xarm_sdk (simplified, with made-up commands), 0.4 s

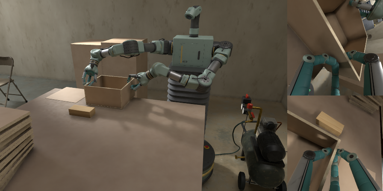R 503 -627 116, 71 0 -71, 0 -100 0, 3, tips 0 -18 146, 5 1 147, -6 1 147. L 385 -367 93, 0 -82 -58, 0 -58 82, 11, tips 0 26 134, 6 -3 127, -7 -3 127. Camera 1561 85 570, -88 -27 -39, -29 96 -1
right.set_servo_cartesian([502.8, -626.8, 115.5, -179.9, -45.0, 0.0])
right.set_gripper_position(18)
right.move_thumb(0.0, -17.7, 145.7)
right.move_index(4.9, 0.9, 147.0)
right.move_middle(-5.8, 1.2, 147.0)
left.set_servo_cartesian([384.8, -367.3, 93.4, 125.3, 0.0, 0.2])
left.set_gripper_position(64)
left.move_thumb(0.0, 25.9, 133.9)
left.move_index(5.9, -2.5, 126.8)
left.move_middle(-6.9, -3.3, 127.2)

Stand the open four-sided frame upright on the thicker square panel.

right.set_servo_cartesian([502.3, -626.6, 115.3, -179.8, -44.9, 0.0])
right.set_gripper_position(72)
right.move_thumb(0.0, -22.7, 145.7)
right.move_index(9.5, 2.9, 146.8)
right.move_middle(-10.5, 3.3, 146.8)
left.set_servo_cartesian([385.1, -367.0, 93.5, 125.1, 0.1, 0.2])
left.set_gripper_position(522)
left.move_thumb(0.0, 47.4, 146.5)
left.move_index(49.5, -28.9, 146.4)
left.move_middle(-49.6, -28.7, 146.8)
